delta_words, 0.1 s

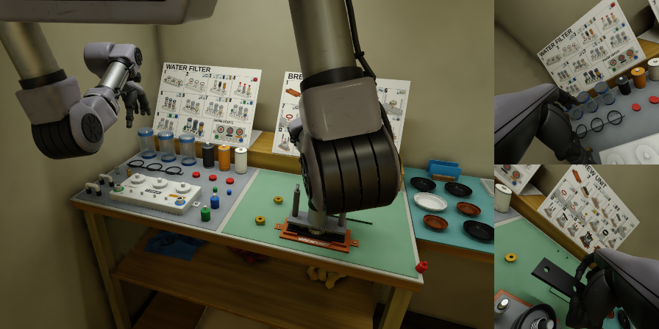R 229 411 712, 10 100 -2, 41 -2 91, 16, tips 14 24 109, 23 66 109, 5 45 63, -12 43 56, -28 40 51. L -340 333 940, 0 100 0, -13 0 -99, 96, tips 15 12 123, 26 -105 124, 5 -106 125, -16 -106 122, -40 -102 103. Base. Camera 569, 0 47 88, 100 -1 0

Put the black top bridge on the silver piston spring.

R left 23 up 19 near 32 ccw 2 close 16t502509497i499491496m500499501r500499500l500500500 L right 0 tipaway 0 B500500500
